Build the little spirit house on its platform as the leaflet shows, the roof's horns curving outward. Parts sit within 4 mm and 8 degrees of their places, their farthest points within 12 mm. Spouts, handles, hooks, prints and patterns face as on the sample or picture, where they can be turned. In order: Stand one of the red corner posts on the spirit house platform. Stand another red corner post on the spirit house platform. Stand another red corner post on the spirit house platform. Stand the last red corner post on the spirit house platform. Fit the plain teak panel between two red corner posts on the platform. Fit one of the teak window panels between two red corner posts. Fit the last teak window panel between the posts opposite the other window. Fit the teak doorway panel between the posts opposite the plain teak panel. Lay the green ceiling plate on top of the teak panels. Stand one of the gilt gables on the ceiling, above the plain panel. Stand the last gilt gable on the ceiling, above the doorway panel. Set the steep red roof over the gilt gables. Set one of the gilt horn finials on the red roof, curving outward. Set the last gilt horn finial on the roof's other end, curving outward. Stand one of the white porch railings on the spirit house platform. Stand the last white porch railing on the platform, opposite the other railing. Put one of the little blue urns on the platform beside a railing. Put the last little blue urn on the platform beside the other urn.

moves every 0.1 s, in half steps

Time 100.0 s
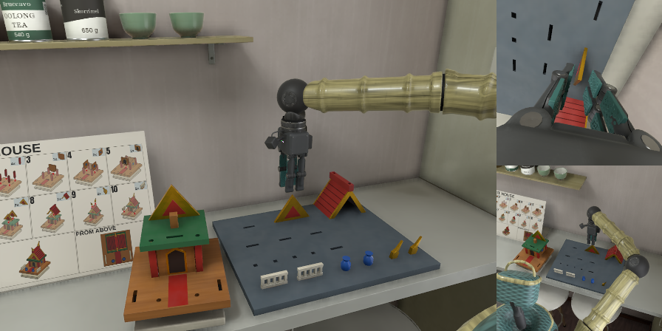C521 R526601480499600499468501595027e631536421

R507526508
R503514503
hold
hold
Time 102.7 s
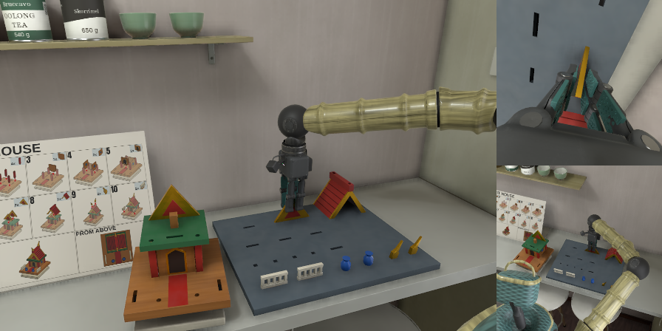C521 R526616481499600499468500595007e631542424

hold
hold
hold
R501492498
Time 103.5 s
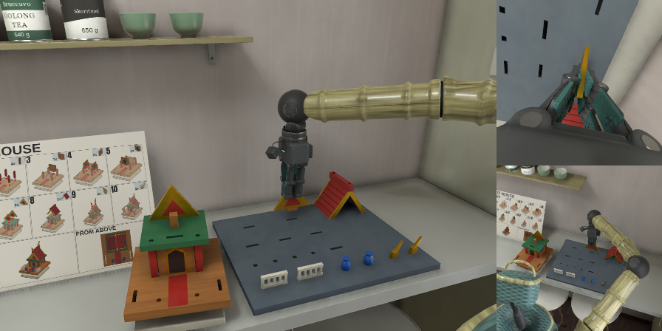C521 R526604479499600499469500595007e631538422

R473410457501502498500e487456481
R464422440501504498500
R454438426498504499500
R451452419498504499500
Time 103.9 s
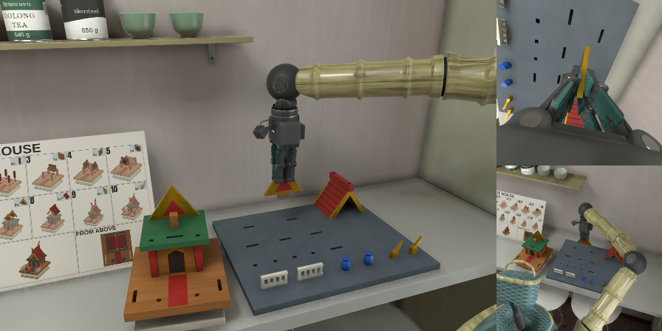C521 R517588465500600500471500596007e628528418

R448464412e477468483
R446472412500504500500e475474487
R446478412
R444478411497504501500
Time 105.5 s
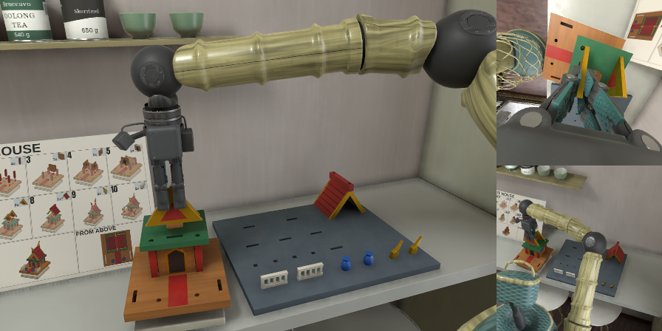C521 R461576406500600499481501598007e581511400

R496522498
R500510500
hold
hold
hold
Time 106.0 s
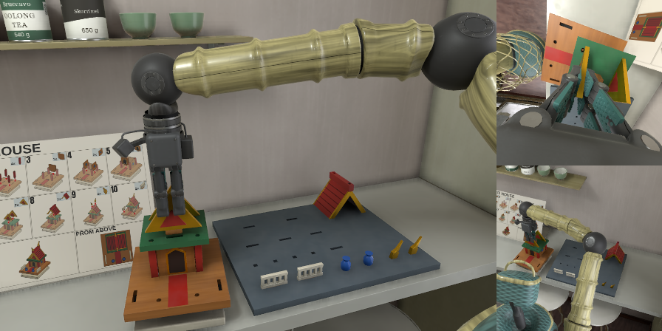C521 R460579406500600499481501598007e580512401

hold
R501502498502500501500
R501506498
R501510498502500501500
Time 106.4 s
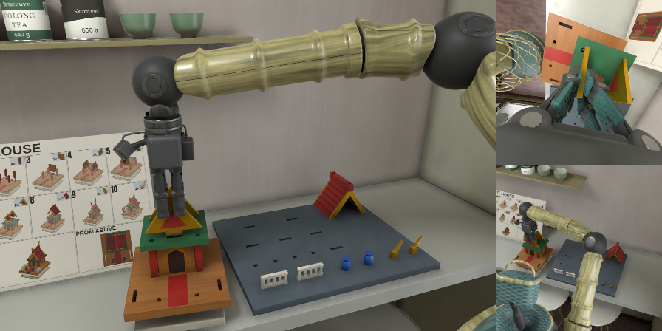C521 R460580405499600500481500598007e581512401

R500516500
R500518500
R500516500
R500516500
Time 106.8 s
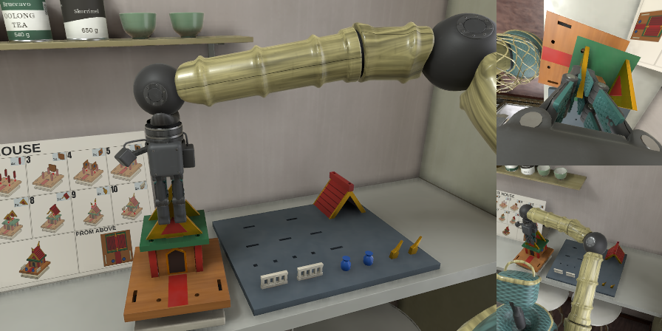C521 R460583405499600500481500598007e581512401

R500516500
hold
hold
R500506500
R500502500
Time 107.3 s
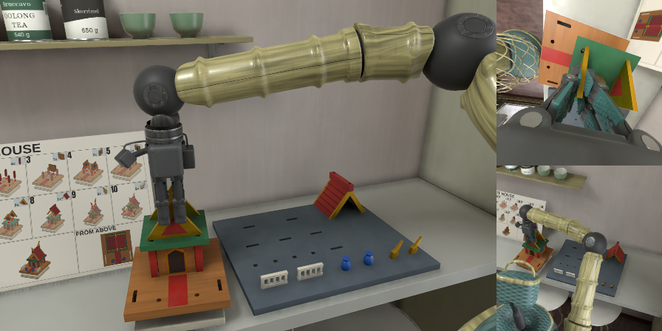C521 R460583405499600501481499598007e581512401

R498500499
R498500499500500500517
hold
R501498498
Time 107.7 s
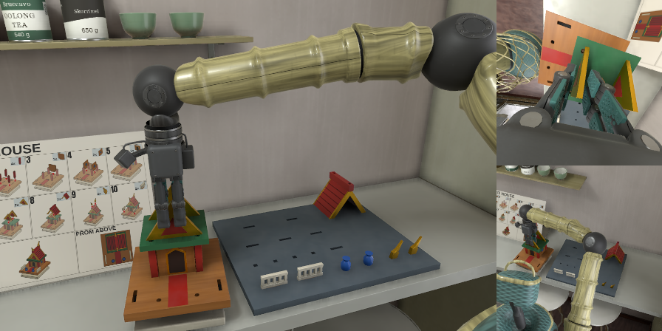C521 R460583405499600500481499598023e580512401

hold
R500496500
R500484500e501502503
R502466501
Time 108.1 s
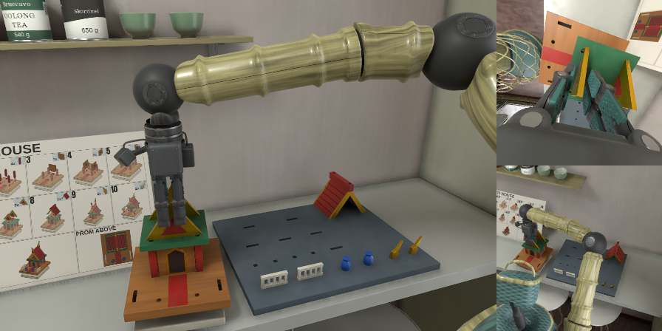C521 R460582405499600500481499598024e581512401

R508438506500502500500
R518418513500506500500e520474485
R544430533500514500500e545476494
R572458555500524500500e566482504
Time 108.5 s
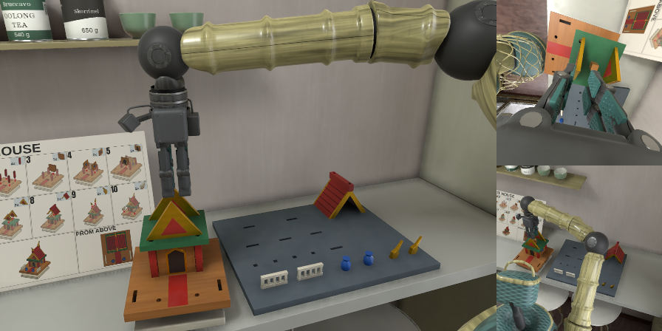C521 R465567409499600501486499599024e586507399

R588484567500532500500e579488510
R590504567498534499503e578494511
R587516564498534499500e576498511
R586522563500534500500e575500510
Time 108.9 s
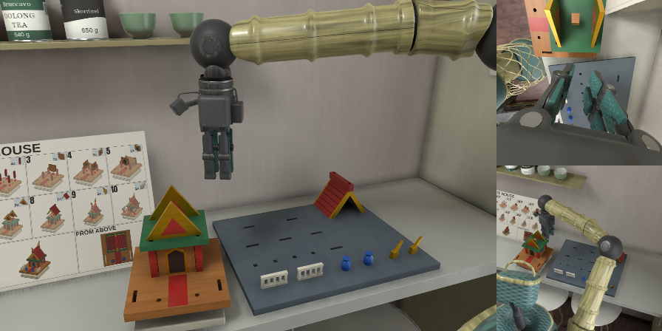C521 R485567423499600500511500599027e604506401

R587524566501534498500e570502510
R586526568501534498500e567504508
R583528569500534500500e563508507
R581526568500534500503e559510505
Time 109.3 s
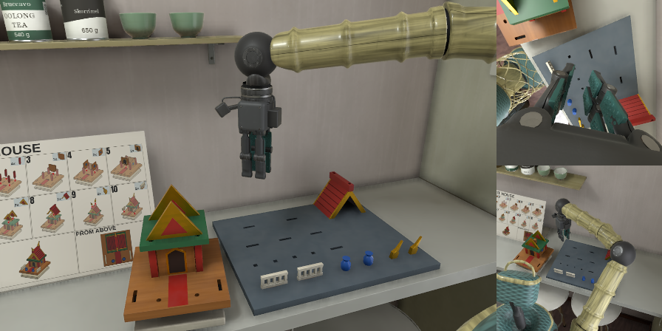C521 R501572436499600500533500594027e619507403

R582524570501534498500e557510506
R582526570501534498504e550510505
R580526571498534499500e548512504
R577524572500534500500e544514505
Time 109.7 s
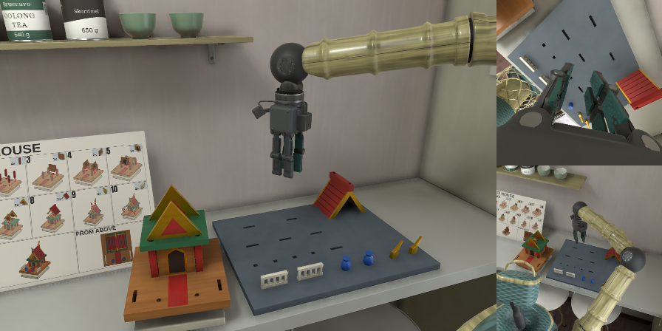C521 R522578454499600500559501580031e631509404

R577524577501534498500e540516505
R577526577501534498500e534518507
R574526578500534500500e532518508
R576524579500534500504e529518509
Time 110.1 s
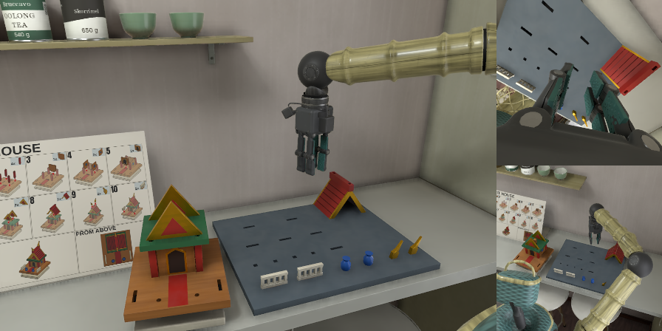C521 R539584471499600500578501562031e639514406

R577524577501534498500e524518509
R573526575501534498500e522520510
R572532574501532498500e519524511
R567540570500528500500e516526514
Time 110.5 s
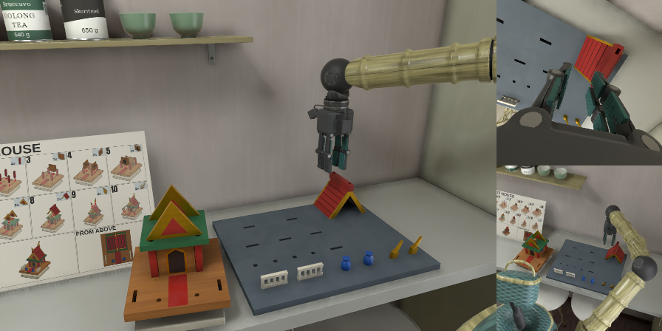C521 R553589486499600499590501543035e644519409

R549542551502518501500e514526513
R532538532503508499500
R514526513
R501512503
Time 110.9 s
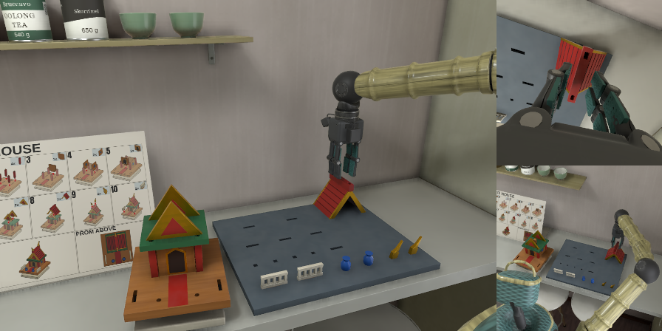C521 R563598497499600500595501532035e646523411

hold
hold
R500500500
hold
R498502499500502500500
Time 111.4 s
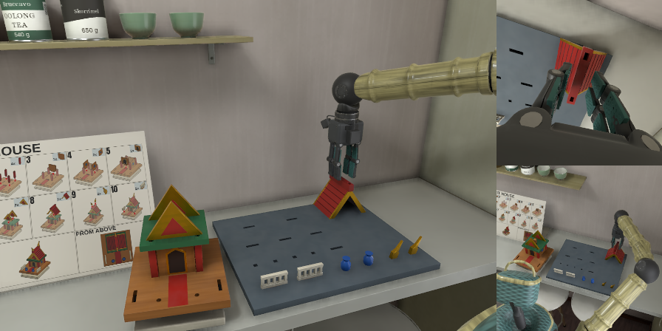C521 R563599497499600500595501532035e646523411

R498510499
R499518497
R498524499
R498526499
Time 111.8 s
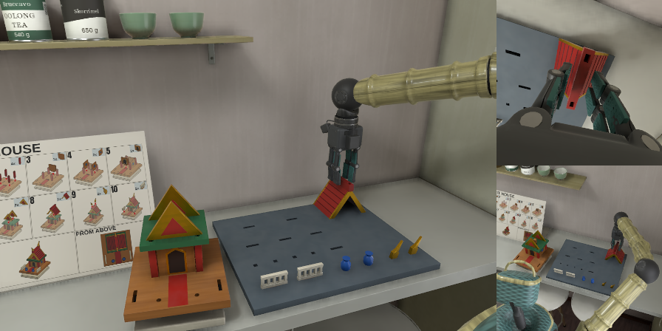C521 R563603496499600500595501531035e646524412

R498518499
R499510497
hold
R500500500500500500465
